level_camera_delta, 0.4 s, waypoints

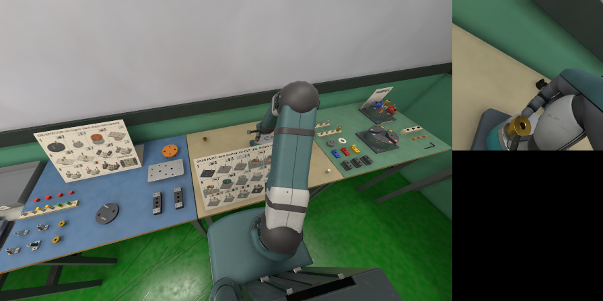R 202 719 654, 0 100 0, 13 0 99, 17, tips 15 24 124, 15 69 125, 7 45 69. Base. Camera 818, 0 80 60, 100 0 0

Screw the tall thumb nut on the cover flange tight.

R500499500500500500490t483507500i517492500m500500500 B500500500
